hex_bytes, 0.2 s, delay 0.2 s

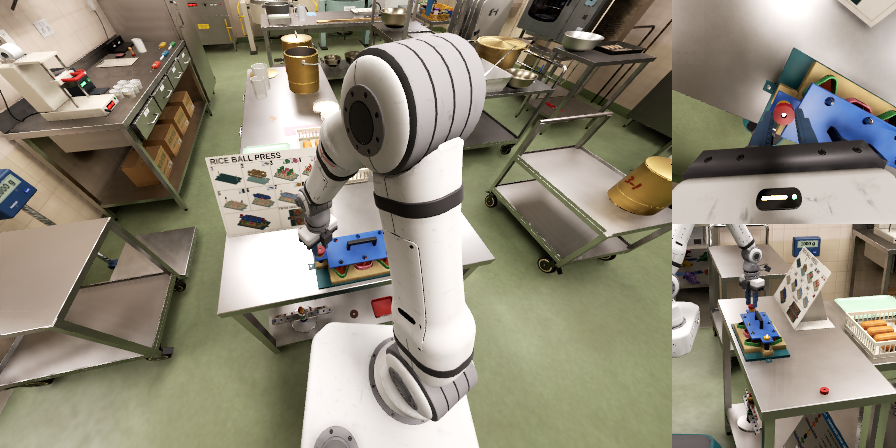R -51 621 395, 0 100 0, 73 0 68, 31. Camera 735, 0 78 62, 100 0 0

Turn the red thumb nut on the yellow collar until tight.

800800800800800800960
